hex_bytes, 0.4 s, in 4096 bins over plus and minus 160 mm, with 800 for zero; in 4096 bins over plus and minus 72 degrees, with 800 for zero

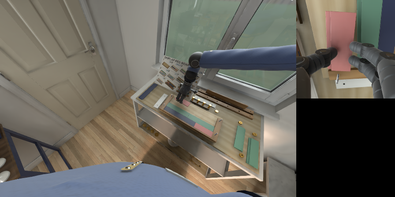R 284 654 542, 0 100 0, -70 0 -71, 22, tips 0 -28 177, 15 17 179, -15 17 178. Base. Camera 1505, 0 76 65, 100 0 0

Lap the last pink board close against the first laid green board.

6E88B394D7F87FA75EF3D800800800800800800800800800800800800
